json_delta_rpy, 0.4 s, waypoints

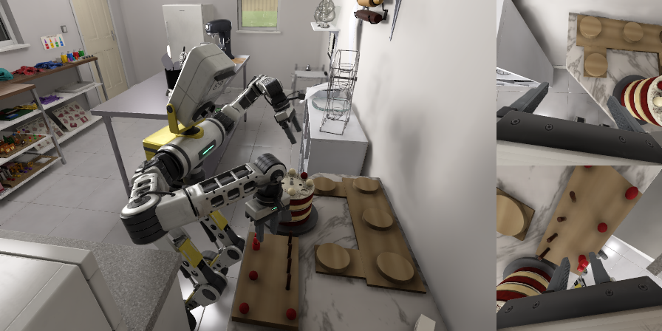R 433 -232 128, 0 0 -100, -50 -86 0, 36. L 374 261 198, 50 4 -87, 9 -100 0, 110. Base. Camera 602 -732 676, -35 77 -53, 91 41 0

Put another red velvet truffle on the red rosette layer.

{"right": {"position": {"x": -8.1, "y": -74.0, "z": -57.9}}, "left": {"position": {"x": -0.1, "y": 0.0, "z": 0.0}}}
